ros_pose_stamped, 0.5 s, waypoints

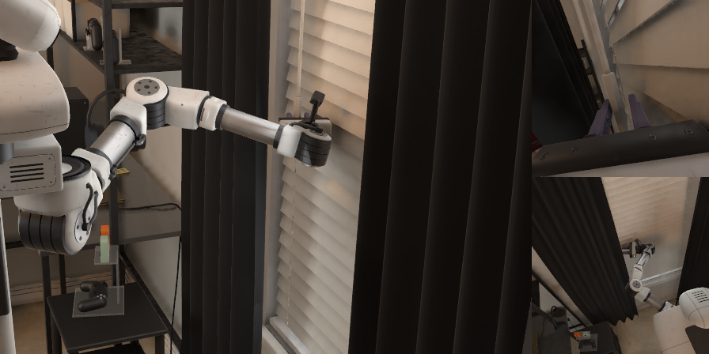R 837 233 1246, 32 95 0, 95 -32 1, 30. Camera 21 -1335 1742, 40 85 -34, 91 -41 4
pose: {position: {x: 0.8371, y: 0.2329, z: 1.2455}, orientation: {x: -0.572, y: -0.416, z: -0.575, w: 0.411}}
gripper: {position: 0.0296}

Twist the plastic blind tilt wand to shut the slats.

pose: {position: {x: 0.8399, y: 0.2328, z: 1.2457}, orientation: {x: -0.653, y: -0.264, z: -0.659, w: 0.264}}
